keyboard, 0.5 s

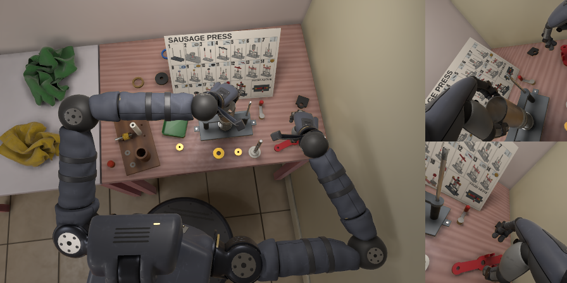R 275 977 311, 0 100 -1, 15 1 99, 57, tips 15 11 124, 24 82 126, 6 83 126, -10 40 66, -21 39 60. L 45 911 371, 0 100 0, -55 0 -84, 46, tips 15 -15 124, 23 -76 125, 5 -76 125, -10 -42 56, -22 -42 51. Base. Camera 1869, 0 96 27, 100 0 0

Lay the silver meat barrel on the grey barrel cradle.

L> d1 f18 x14
